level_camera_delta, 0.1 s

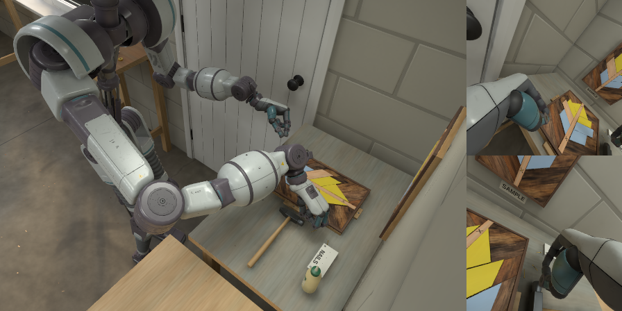R 288 995 633, 1 99 -13, 60 -11 -79, 0, tips 24 49 132, 28 65 135, 9 55 85. L 232 950 1031, 22 47 -86, -95 -11 -31, 0, tips 20 -49 152, 26 -65 155, 9 -54 85. Base. Camera 1897, 2 73 69, 100 -3 0

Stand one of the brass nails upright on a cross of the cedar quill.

R510508497502514497501t500494500i499508500m500500506 L501501500t501498499i500502500m500500500 B500500500
